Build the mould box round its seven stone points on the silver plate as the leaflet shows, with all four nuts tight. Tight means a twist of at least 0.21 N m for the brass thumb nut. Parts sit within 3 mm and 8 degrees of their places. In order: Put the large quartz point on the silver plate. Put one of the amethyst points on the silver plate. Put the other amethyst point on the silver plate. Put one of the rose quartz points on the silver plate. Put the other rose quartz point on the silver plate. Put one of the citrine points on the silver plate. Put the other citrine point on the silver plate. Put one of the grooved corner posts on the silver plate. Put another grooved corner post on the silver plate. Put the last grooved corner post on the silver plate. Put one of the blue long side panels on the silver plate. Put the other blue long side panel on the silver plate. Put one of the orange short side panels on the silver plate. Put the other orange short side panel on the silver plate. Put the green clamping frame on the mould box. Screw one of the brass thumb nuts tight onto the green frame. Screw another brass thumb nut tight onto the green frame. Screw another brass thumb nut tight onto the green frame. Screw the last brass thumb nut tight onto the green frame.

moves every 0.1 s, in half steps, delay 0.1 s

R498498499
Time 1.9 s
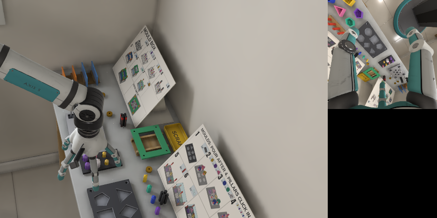C547 R482741412500600500463500593158t500410647i585472647m553573647r447573647l415472647e389637411

B503503500
B510512500
B520523500
B528533500
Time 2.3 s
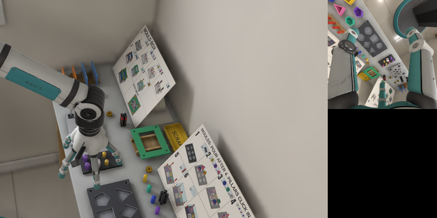C547 R483741415500600500463500593158t500410647i585472647m553573647r447573647l415472647e390637414

B534540500
B538544499
B538545499
B535541500
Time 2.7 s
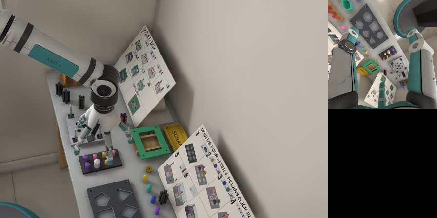C547 R492741441500600500463500593158t500410647i585472647m553573647r447573647l415472647e399637440

B530534500
B522525500
B512515500
hold
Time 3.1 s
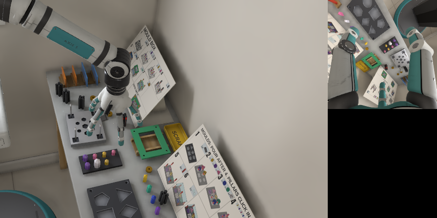C547 R497741456500600499463500593158t500410647i585472647m553573647r447573647l415472647e404637453

hold
hold
hold
hold
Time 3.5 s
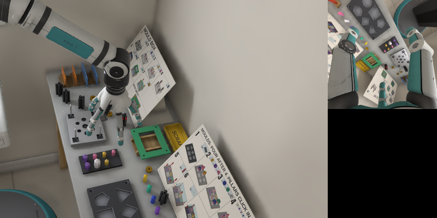C547 R497741455500600500463500593158t500410647i585472647m553573647r447573647l415472647e404637454

hold
hold
R497498496
hold
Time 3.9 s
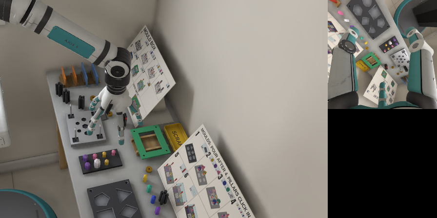C547 R497741456500600500463500593158t500410647i585472647m553573647r447573647l415472647e404637455

hold
Ri501500499l499500499
Ri508498496l492498496
Ri516495491l484495491
Ri520493489l480493489
Ri518494488l482494488
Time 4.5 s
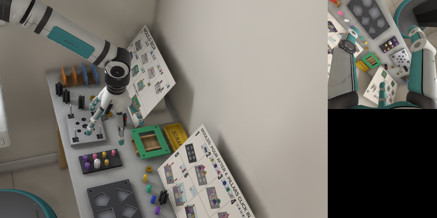C547 R497741456500600500463500593158t500410647i592470643m553573647r447573647l408470643e404637454

Ri514495489l486495489
Ri506498494l494498494
Ri504499497l496499497
Ri504499496l496499496
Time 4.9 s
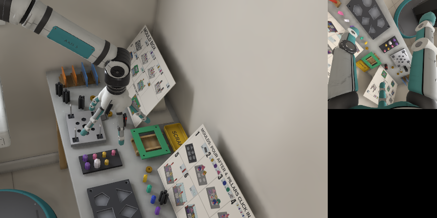C547 R497741456500600500463500593158t500410647i608465633m553573647r447573647l392465633e404637454

R497504501500504500500t500503500i504499496m498498500r502498500l496499496
R495512502500514500500t500507500m496495500r504495500l497499497
R494524503500528500500t500509500m494492500r506492500
R492534507500538500500t500510500m494491500r506491500
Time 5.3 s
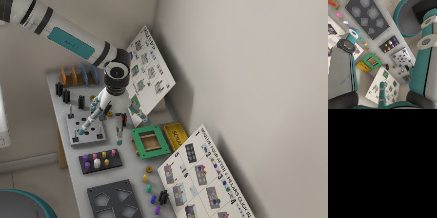C547 R497743456500600500470500595155t500415647i612464630m550569647r450569647l388464629e404637455

R488542509500546500500t500509500m494491500r506491500
R487548511501554498500t500507500m494491500r506491500
R485552510500560500500t500505500m494491500r506491500
R487554511500560500500t500505500m493491500r507491500
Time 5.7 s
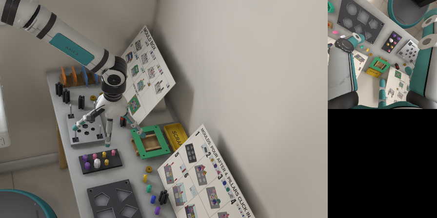C547 R495753458500600500507500600130t500426647i612464629m543558647r457558647l387463629e407638455

R486554513501560498500t500506500m493491500r507491500
R484554512501560498500t500508500m493491500r507491500
R485552510500560500500t500508500m493491500r507491500
R487554511500560500500t500508500m493491500r507491500
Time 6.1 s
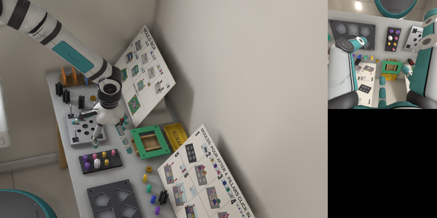C547 R492765461500600500550500586107t500434647i612464629m535548647r465548647l387463629e411639456

R489554512500560500500t500508500m493491500r507491500
R484554512500560500500t500509500m493490500r507490500
R484554512501560498500t500508500m493490500r507490500
R487554511501560498500t500509500m493490500r507490500
